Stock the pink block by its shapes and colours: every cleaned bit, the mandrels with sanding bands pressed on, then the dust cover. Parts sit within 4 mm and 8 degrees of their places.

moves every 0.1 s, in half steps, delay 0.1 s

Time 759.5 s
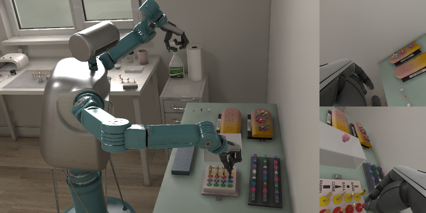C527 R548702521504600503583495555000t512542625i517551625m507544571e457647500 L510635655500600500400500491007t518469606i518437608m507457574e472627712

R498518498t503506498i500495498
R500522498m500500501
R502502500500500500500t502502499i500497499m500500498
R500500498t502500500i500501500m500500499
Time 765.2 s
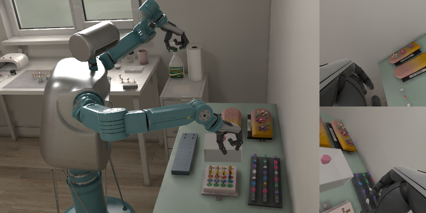C527 R550689533507600501596493528020t515523624i515571626m506544574e456638501 L510635655500600500400500491007t518469606i518437608m507457574e472627712

R498498553502540500500
R498500555500540500500e523466530
R498500555500538500500
R498500555502538500500
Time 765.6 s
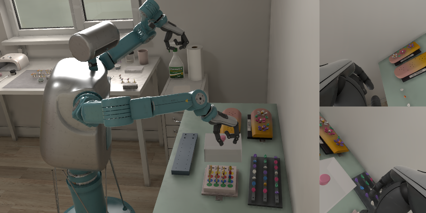C527 R549688546506600499600494497020t515523624i515571626m506544574e461628508 L510635655500600500400500491007t518469606i518437608m507457574e472627712

R498500553502540500500
R498500553502540502500
R496500555500538502500
R496500555500536500500e540486554
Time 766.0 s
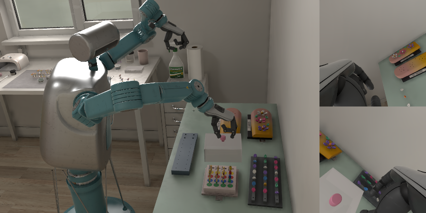C527 R549688556505600498596494472020t515523624i515571626m506544574e467623516 L510635655500600500400500491007t518469606i518437608m507457574e472627712

R498500553500530500500e537500544
R499502542502518500500e529510529
R498502534e520514514
R498500520e512516503
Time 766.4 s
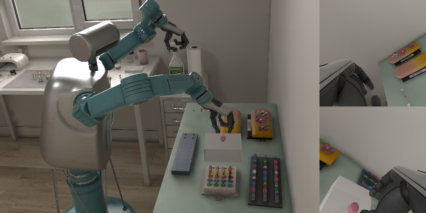C527 R548688566505600498589494455020t515523624i515571626m506544574e474621526 L510635655500600500400500491007t518469606i518437608m507457574e472627712

R499500510e508514499
Re504508498
hold
hold
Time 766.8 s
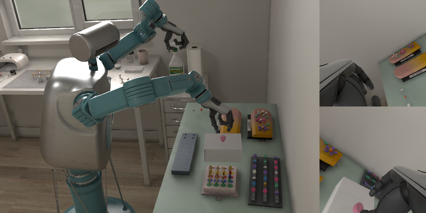C527 R548688568505600498589494455020t515523624i515571626m506544574e476624526 L510635655500600500400500491007t518469606i518437608m507457574e472627713

hold
R502508500
R500518500e508520495
R500532500e511530493
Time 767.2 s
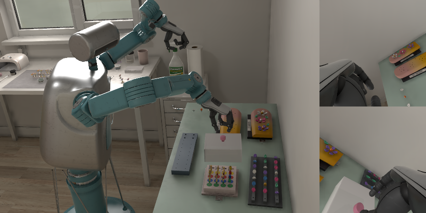C527 R548690568505600498589494455020t515523624i515571626m506544574e477626526 L510635655500600500400500491007t518469606i518437608m507457574e472627713

R500544498t500502501i500496500e511532493
R500536500t500504501i500494500
R500526500t500505500
R500514500t500506500i500494500
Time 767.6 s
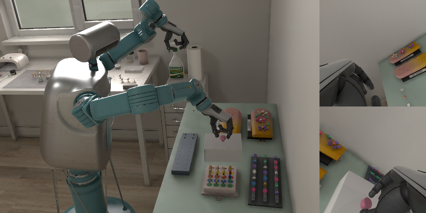C527 R548697568505600498589494455014t515526625i515566626m506544574e478630525 L510635655500600500400500491007t518469606i518437608m507457574e472627712

Rt500506500i500494500
R500502500i500494500
Rt500500499i500497499
Rt500505498i501493498m500500499
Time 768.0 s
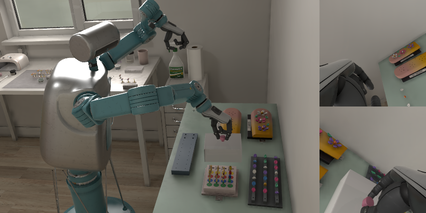C527 R548698568505600498589494455009t515529625i515563626m506544574e479631525 L510635655500600500400500491007t518469606i518437608m507457574e472627712

Rt501511497i502489496m500500497
Rt501515496i502487496
Rm500500497
Ri502487496m500500497
R500496500m500500497
R500490500m500500497
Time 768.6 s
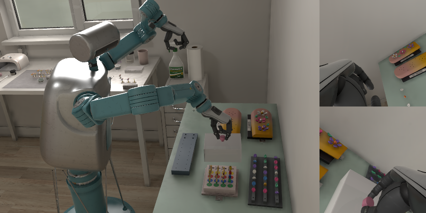C527 R548698568505600498589494455008t515530624i515561625m507544571e479631525 L510635655500600500400500491007t518469606i518437608m507457574e472627712

R500478500
R500470500m500500497
R500468500
R500468500
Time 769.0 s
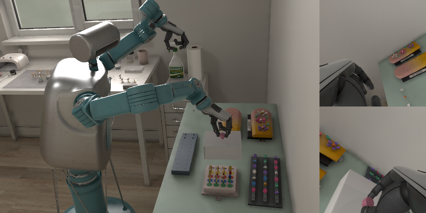C527 R548694568505600498589494455008t515530624i515561626m507544567e477628525 L510635655500600500400500491007t518469606i518437608m507457574e472627712

R502468500m500500497
R500470500
R500468500
R500468500500496500500m500501498
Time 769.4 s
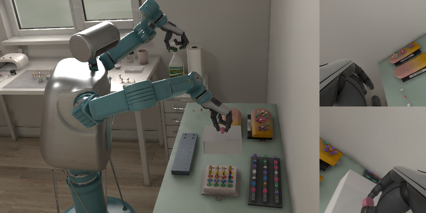C527 R548687568505600498589494455008t515530624i515561626m507544564e476626525 L510635655500600500400500491007t518469606i518437608m507457574e472627712

R500470496500482500500
R497472490500470500500
R496480482500464500500
R495488474500462500500
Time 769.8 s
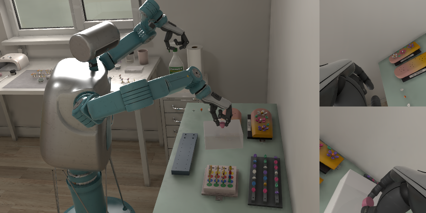C527 R548682567505600499594494466008t515530624i515561626m507545562e473625522 L510635655500600500400500491007t518469606i518437608m507457574e472627712

R495494470500462500500
R495498470500462500500
R495498470500462500500
R495498470500462500500
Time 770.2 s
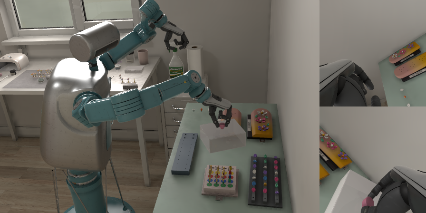C527 R547680561506600500600494494008t515530624i515561626m507545562e466629512 L510635655500600500400500491007t518469606i518437608m507457574e472627712

R495498470500462500500
R495498470500462500500
R493500471500462500500
R495500470500462500500
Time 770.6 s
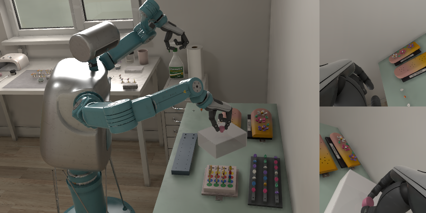C527 R546680555505600502597494522008t515530624i515561626m507545562e461634505 L510635655500600500400500491007t518469606i518437608m507457574e472627712

R495500470500462500500
R495500470500462500500
R495498470498462500500
R495498470498462500500
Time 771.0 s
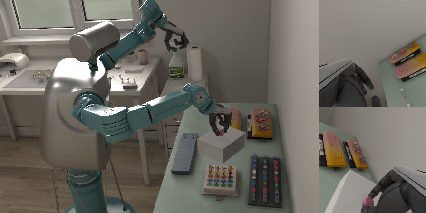C527 R544680548505600504586494551008t515530624i515561626m507545562e458640502 L510635655500600500400500491007t518469606i518437608m507457574e472627712

R495498470500462500500
R495500468500462500500
R495500470498462500500
R495500472498462500500
